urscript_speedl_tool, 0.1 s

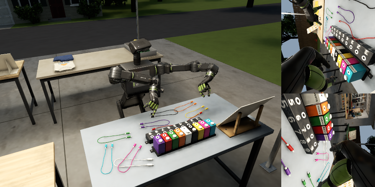R 29 771 1124, -57 76 -31, 48 0 -88, 72, tips 15 -12 123, 15 106 124, 6 43 74, -10 40 66, -21 39 60. L 451 701 1198, 14 70 -70, 98 0 20, 13, tips 15 -27 124, 15 -66 125, 6 -44 74, -10 -40 66, -21 -39 60. Base. Camera 935, -2 49 87, 100 4 0

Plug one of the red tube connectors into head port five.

speedl(in_tool([0.011, 0.002, 0.011, 0.00, 0.00, 0.00]), a=5) # right
rq_move(66) # right
set_thumb([0.000, 0.000, 0.000]) # right
set_index([-0.003, -0.010, 0.001]) # right
set_middle([0.000, 0.000, 0.000]) # right
set_ring([0.000, 0.000, 0.000]) # right
set_little([0.000, 0.000, 0.000]) # right
speedl(in_tool([0.000, 0.000, 0.000, 0.00, 0.00, 0.00]), a=5) # left
rq_move(221) # left
set_thumb([0.000, 0.000, 0.000]) # left
set_index([0.000, 0.000, 0.000]) # left
set_middle([0.000, 0.000, 0.000]) # left
set_ring([0.000, 0.000, 0.000]) # left
set_little([0.000, 0.000, 0.000]) # left
set_base([0.000, 0.000, 0.00])
